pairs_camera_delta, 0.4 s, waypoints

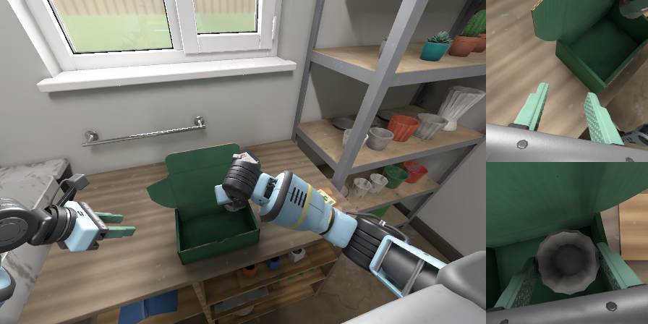R -33 120 631, -14 39 91, 96 -18 23, 73. L -296 155 485, 38 29 88, 79 39 -47, 46. Base. Camera 627, 0 -78 -63

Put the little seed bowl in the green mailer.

R: position x=-9 y=+4 z=+5 rotation rx=-0.9 ry=+0.3 rz=-0.3 grip=-9 | L: position x=+1 y=+0 z=+0 | base forward=+0 left=+0 turn_left=+0.0
